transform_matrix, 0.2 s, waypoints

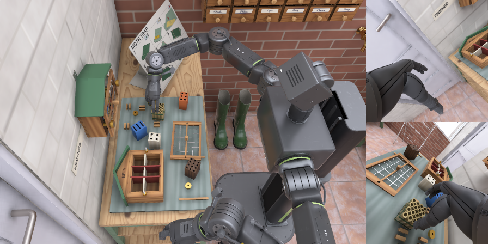R 535 -270 919, 0 1 -100, 13 99 1, 67, tips 13 -1 105, 20 79 105, 5 79 105, -8 34 55, -18 33 50. L 447 351 1139, 0 0 -100, -100 0 0, 81, tips 13 11 103, 20 -89 104, 6 -90 105, -8 -34 56, -18 -33 50. Base. Camera 457 539 1953, -3 -56 -83, -100 4 1
right matrix: -0.992 0.128 0.001 0.535 0.128 0.992 0.005 -0.270 -0.001 0.005 -1.000 0.919; gripper: 0.067; thumb: 0.013 -0.001 0.105; index: 0.020 0.079 0.105; middle: 0.005 0.079 0.105; ring: -0.008 0.034 0.055; little: -0.018 0.033 0.050
left matrix: 0.000 -1.000 -0.002 0.447 -1.000 0.000 -0.001 0.351 0.001 0.002 -1.000 1.139; gripper: 0.081; thumb: 0.013 0.011 0.103; index: 0.020 -0.089 0.104; middle: 0.006 -0.090 0.105; ring: -0.008 -0.034 0.056; little: -0.018 -0.033 0.050
base: 0.000 0.000 0.000

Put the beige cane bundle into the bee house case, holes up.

right matrix: -0.992 0.128 0.000 0.535 0.128 0.992 0.000 -0.276 0.000 0.000 -1.000 0.912; gripper: 0.068; index: 0.020 0.080 0.105; little: -0.017 0.033 0.049
left matrix: 0.000 -1.000 -0.003 0.447 -1.000 0.000 -0.001 0.351 0.001 0.003 -1.000 1.139; thumb: 0.013 0.010 0.103; little: -0.017 -0.033 0.051
